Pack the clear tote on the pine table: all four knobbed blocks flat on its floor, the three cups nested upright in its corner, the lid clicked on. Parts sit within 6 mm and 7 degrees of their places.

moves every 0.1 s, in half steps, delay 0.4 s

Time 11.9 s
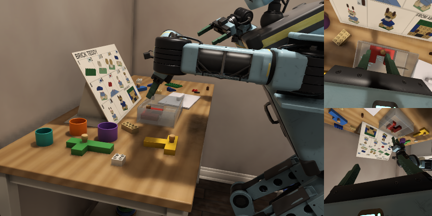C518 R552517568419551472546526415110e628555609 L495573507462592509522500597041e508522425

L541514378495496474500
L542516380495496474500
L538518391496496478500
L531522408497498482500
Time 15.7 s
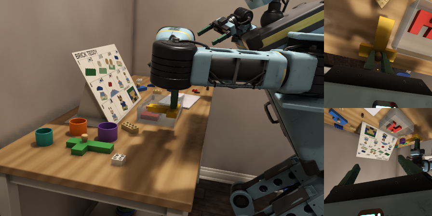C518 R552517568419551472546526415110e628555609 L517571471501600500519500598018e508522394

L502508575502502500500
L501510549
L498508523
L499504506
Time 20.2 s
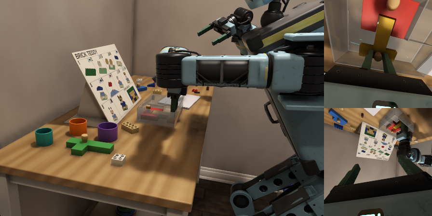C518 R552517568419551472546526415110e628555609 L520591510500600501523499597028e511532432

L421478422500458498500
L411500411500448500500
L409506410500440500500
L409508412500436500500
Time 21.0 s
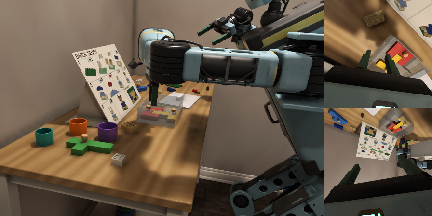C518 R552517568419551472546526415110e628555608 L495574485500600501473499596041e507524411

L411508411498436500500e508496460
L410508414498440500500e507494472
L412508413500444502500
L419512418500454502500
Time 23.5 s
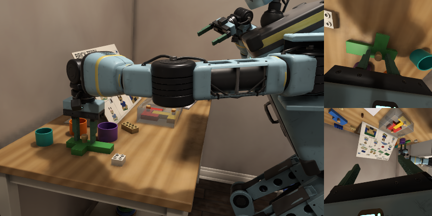C518 R552517568419551472546526415110e628555609 L448592438500600500402500520041e509532391

hold
L500474500
L500448502500502500500
L511422512500520500500
L523416524500544500500
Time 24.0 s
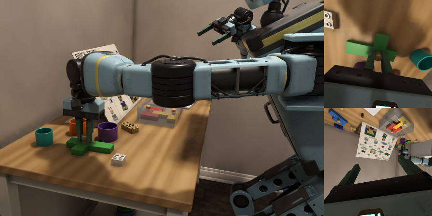C518 R552517568419551472546526415110e628555609 L448592438500600500402500520018e509532391

L536432540500562500500
L548460550500574498500
L553480551500578498500
L552490549500578498500
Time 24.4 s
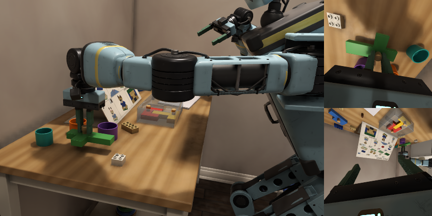C518 R552517568419551472546526415110e628555609 L449582438500600500403500526018e509527390

L550498547500578498500
L548500548500580500500e498494511
L546498546502580500500
L543498543502578498500
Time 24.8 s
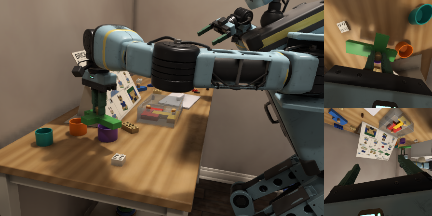C518 R552517568419551472546526415110e628555609 L458572448500600500430500571018e509523390

L545500542500578498500
L545500544500580500500
L545498542500580500500
L545498542500578500500
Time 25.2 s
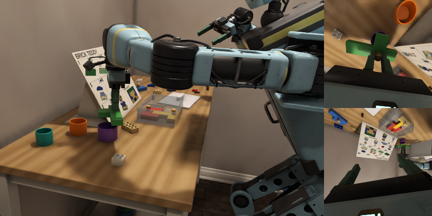C518 R552517568419551472546526415110e628555608 L469571458500600500483500599018e509522392

L543498544500578500500
L545498544502578500500
L548498546502578498500
L548498548500578500500
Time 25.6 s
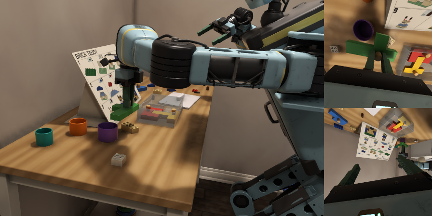C518 R552517568419551472546526415110e628555608 L479571468500600499542501591018e508522397

L553498551500580500500e498492541
L556500554500578500500
L556502554500570500500
L550504549502558500500
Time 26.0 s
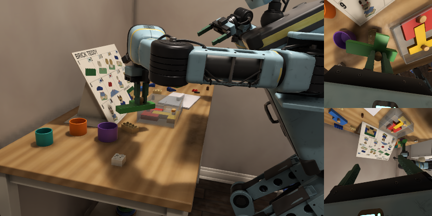C518 R552517568419551472546526415110e628555608 L489571477500600500586500551018e507523403

L540506539502538500500
L528508527500520500500
L515506513
hold
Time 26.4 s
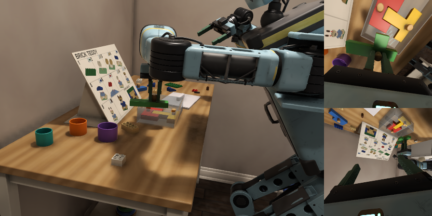C518 R552517568419551472546526415110e628555609 L501571489500600499600500496018e507522412

hold
hold
L500502498
L500506498502500500500
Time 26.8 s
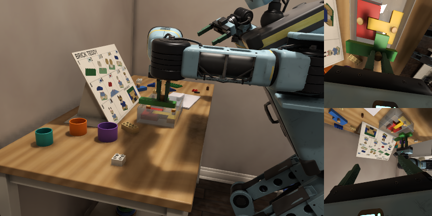C518 R552517568419551472546526415110e628555609 L507573495500600500597500477018e507523418

L500510498
L500510498
L500510500
L500510500
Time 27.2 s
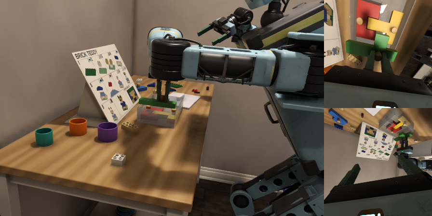C518 R552517568419551472546526415110e628555609 L507573495500600500597500477018e507523418

L500510500
L500508500
hold
hold
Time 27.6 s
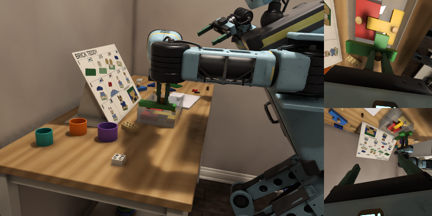C518 R552517568419551472546526415110e628555609 L507575495500600501597500477018e507524417

hold
L500520500
L500538500
L500540498
L499530496
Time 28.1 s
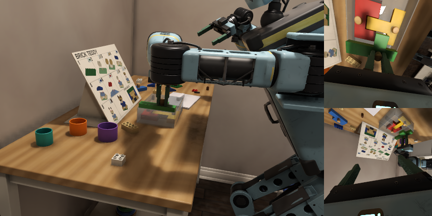C518 R552517568419551472546526415110e628555609 L507577495500600501597500477018e507525417

L499518496
hold
hold
hold
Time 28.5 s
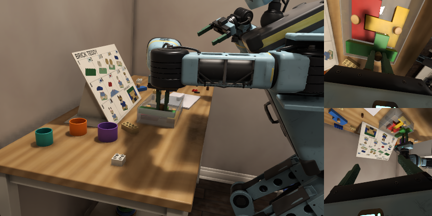C518 R552517568419551472546526415110e628555609 L507583495500600501597500477018e507529417

L500502500
L500506500
L500510500
L500510500
L500510500
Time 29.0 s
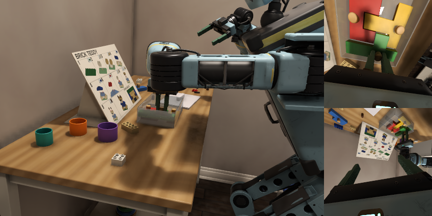C518 R552517568419551472546526415110e628555609 L507585494500600501597500477018e507530416

L500512498
L500512498
L500510500
L500508500
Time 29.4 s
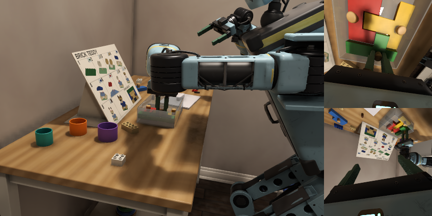C518 R552517568419551472546526415110e628555609 L507587494500600501597500477018e508531416

L500510500
L500508498
hold
L500500500
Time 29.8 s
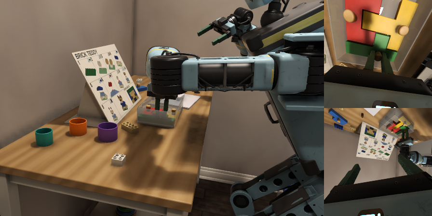C518 R552517568419551472546526415110e628555609 L507590494500600501597500477018e508532416

hold
hold
hold
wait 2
L500500500500500500510
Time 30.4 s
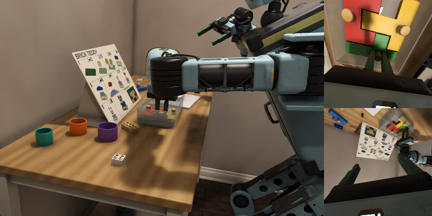C518 R552517568419551472546526415110e628555609 L507591494500600501597500477018e508533416

hold
hold
hold
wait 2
L500476500
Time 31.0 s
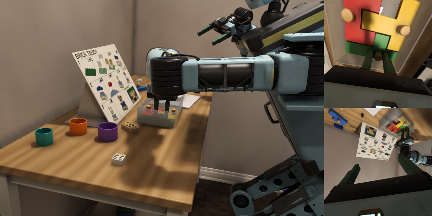C518 R552517568419551472546526415110e628555609 L507591494500600501597500477028e508533416

L500448498
L497422486500498502500
L492412471503494506500
L482422440508488511500
L474444411511482514500
L469462394514478518500
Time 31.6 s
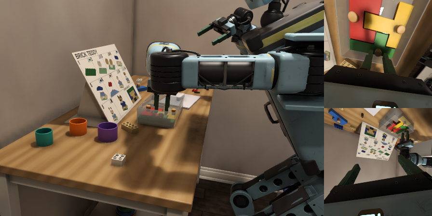C518 R552517568419551472546526415110e628555609 L507584493500600501597500477028e507530416

L468470390514476522500
L468472390515474524500
L466472390515472524500e548490379
L466472388511474522500e557490383
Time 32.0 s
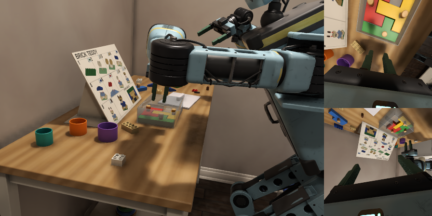C518 R552517568419551472546526415110e628555609 L502568478490599507599511488028e507522401

L469472392509476523500e563494394
L472476401506480519500
L477480415505486513500
L482486438502492508500
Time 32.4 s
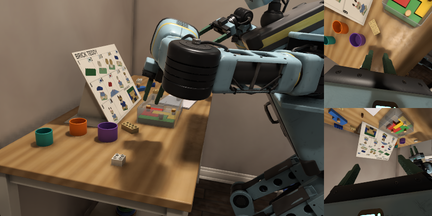C518 R552517568419551472546526415110e628555609 L495562454470594514595529510028e515521373

L488490460501496504500
L494494479
hold
hold
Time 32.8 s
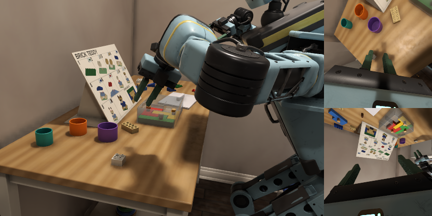C518 R552517568419551472546526415110e628555608 L490558435457589514589539523028e529520353

hold
B504499495
B514496482
B528492465
B540487450
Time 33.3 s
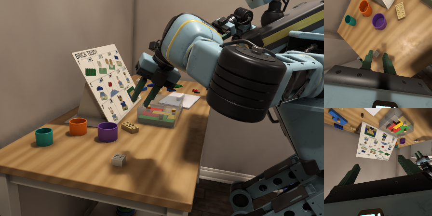C518 R552517568419551472546526415110e628555608 L489556430456588514588541524028e533520348

B546485441
B546485441
B540487448
B530490462
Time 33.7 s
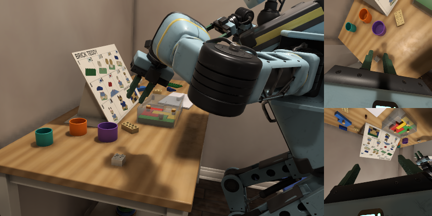C518 R553517572418551475543526413110e631555611 L485556436456588516589541521028e522520356

B515495480
hold
hold
hold
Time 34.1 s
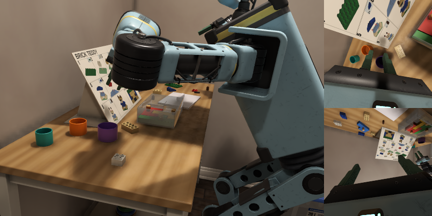C518 R554517597415551491526526407110e638555618 L461557476460589523591540504028e487520387

hold
hold
hold
hold
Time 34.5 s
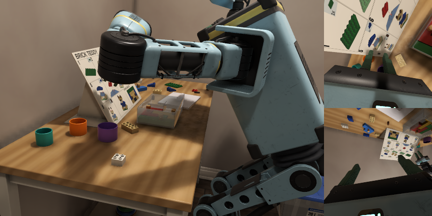C518 R556517600414551494522526406110e640555620 L459556483461589525591540501028e481520394

hold
hold
hold
Re484508503
